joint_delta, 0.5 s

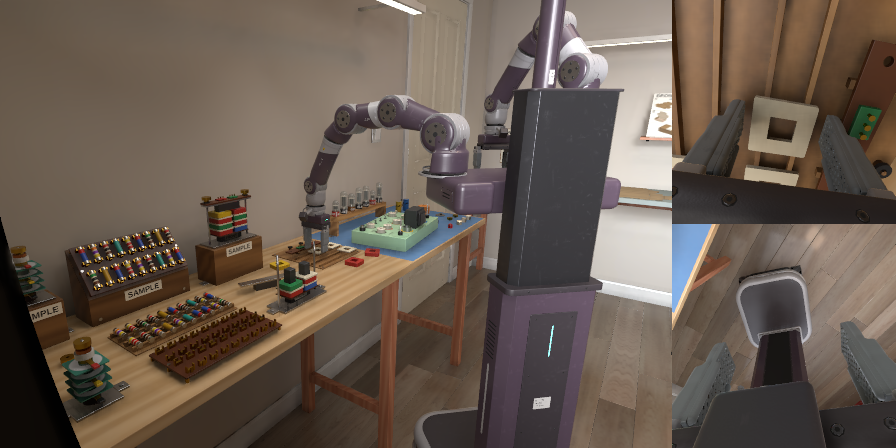R joints -17 0 27 118 0 35 17, 335 -101 303, 0 0 -100, 0 -100 0, 94. L joints 42 70 15 67 0 28 -87, 412 502 32, 0 0 -100, 71 70 0, 65. Torso joints 821. Base. Camera -1019 647 498, 96 -15 -26, -15 -99 0

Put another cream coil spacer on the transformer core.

L498517499487500497502500
